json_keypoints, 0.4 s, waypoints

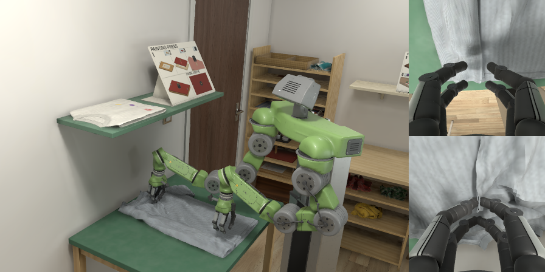R 497 -530 836, 5 -13 -99, 92 39 0, 0, tips 18 -4 148, 18 11 148, -18 4 147, -18 -5 147. L 287 -97 886, 0 0 -100, -82 -57 0, 31, tips 18 23 146, 18 -23 146, -18 -23 146, -18 24 146. Base. Camera 930 1318 1854, -33 -89 -33, -94 33 5
{"right": {"points": [490.9, -514.3, 955.3, 487.9, -533.4, 836.4, 506.3, -525.7, 836.4], "thumb": [18.3, -3.5, 147.9], "index": [18.4, 11.0, 147.8], "middle": [-18.4, 4.4, 147.0], "ring": [-18.4, -4.6, 146.8]}, "left": {"points": [286.6, -97.1, 1005.9, 266.1, -111.1, 885.8, 307.7, -82.1, 886.0], "thumb": [18.2, 23.3, 146.5], "index": [18.4, -23.4, 146.5], "middle": [-18.4, -23.4, 146.3], "ring": [-18.4, 23.6, 146.4]}, "base": [0.0, 0.0, 0.000]}

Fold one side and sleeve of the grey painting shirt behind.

{"right": {"points": [489.3, -516.2, 953.9, 486.1, -535.3, 835.1, 504.6, -527.6, 835.0], "thumb": [18.2, -15.6, 145.9], "index": [18.4, 14.0, 144.8], "middle": [-18.4, 13.4, 144.9], "ring": [-18.4, -13.6, 144.7]}, "left": {"points": [286.3, -97.0, 1006.3, 265.7, -111.0, 886.2, 307.5, -81.9, 886.4], "thumb": [18.2, 22.7, 146.3], "index": [18.4, -24.2, 146.8], "middle": [-18.4, -23.2, 146.0], "ring": [-18.4, 25.0, 146.8]}, "base": [-0.6, 0.0, 0.000]}
